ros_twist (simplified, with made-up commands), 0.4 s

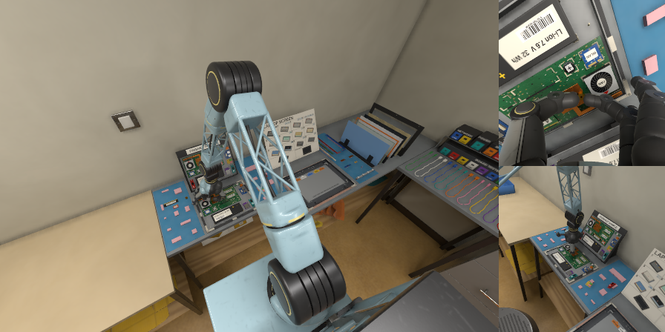R 649 91 24, 5 10 -99, 48 87 11, 6, tips 0 -17 158, 30 95 176, 0 13 160, -30 101 174. Base. Camera 12 168 935, 62 -30 -72, -44 -90 0

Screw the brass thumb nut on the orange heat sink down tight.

twist: {linear: {x: -0.001, y: 0.001, z: 0.000}, angular: {x: 0.00, y: 0.00, z: 0.74}}
gripper: {position: 0.010}
thumb: {thumb_x: 0.000, thumb_y: -0.011, thumb_z: 0.003}
index: {index_x: 0.000, index_y: 0.000, index_z: 0.000}
middle: {middle_x: 0.000, middle_y: 0.012, middle_z: 0.003}
ring: {ring_x: 0.000, ring_y: 0.000, ring_z: -0.002}
cmd_vel: {linear: {x: 0.000, y: 0.000}, angular: {z: 0.000}}
